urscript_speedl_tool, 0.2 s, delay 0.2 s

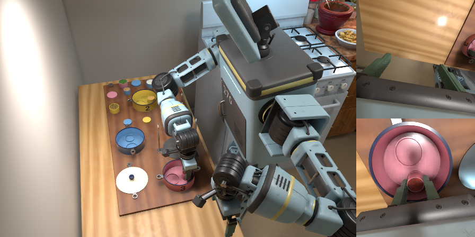R 40 1056 777, 0 100 -1, -26 1 96, 35. L 132 831 463, 1 100 0, -23 0 97, 110. Base. Camera 1097, 0 69 72, 100 0 0

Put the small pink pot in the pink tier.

speedl(in_tool([0.000, 0.000, 0.000, 0.00, 0.00, 0.00]), a=5) # right
rq_move(139) # right
speedl(in_tool([0.000, 0.000, 0.000, 0.00, 0.00, 0.00]), a=5) # left
rq_move(0) # left
set_base([0.000, 0.000, 0.00])
